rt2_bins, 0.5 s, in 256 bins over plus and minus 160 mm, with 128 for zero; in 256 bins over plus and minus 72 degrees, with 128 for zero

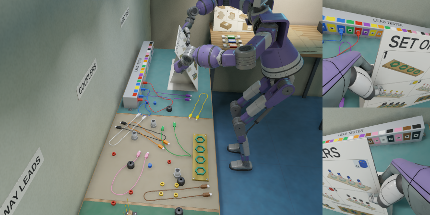R 496 -188 154, -35 71 -61, 87 0 -50, 0, tips 17 36 124, 24 49 125, 6 51 123, -10 42 56. L 498 193 153, -35 -71 -61, -87 0 50, 0, tips 17 -37 124, 24 -51 125, 5 -51 125, -10 -42 56. Base. Camera 481 1663 966, 9 -79 -60, -99 -10 -1

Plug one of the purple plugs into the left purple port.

0 128 128 127 128 128 128 243 128 114 131 129 133 129 128 132 128 128 128 128 128 127 128 128 128 128 251 128 140 132 129 122 130 128 121 130 128 128 128 128 128 128
